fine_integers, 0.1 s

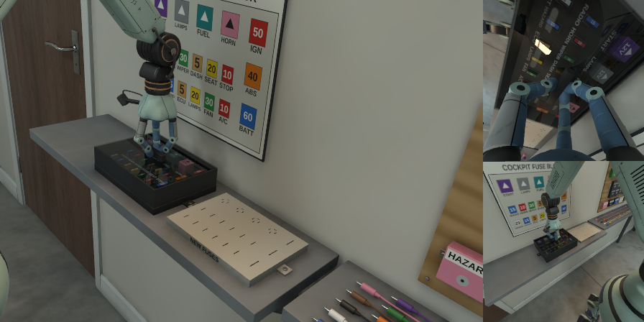R 469 -77 81, -1 -1 -100, 97 -25 0, 5, tips 0 -18 145, 4 5 145, -5 5 143. Base. Camera -297 -698 552, 80 40 -44, 49 -86 11
46878,-7717,8092,24843,19177,-178,536,0,-1800,14492,366,515,14482,-548,545,14277,0,0,0

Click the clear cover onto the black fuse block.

46864,-7718,6633,24890,19198,-260,3915,0,1629,12185,-3107,-1807,10426,2762,-1576,10831,4,-14,0
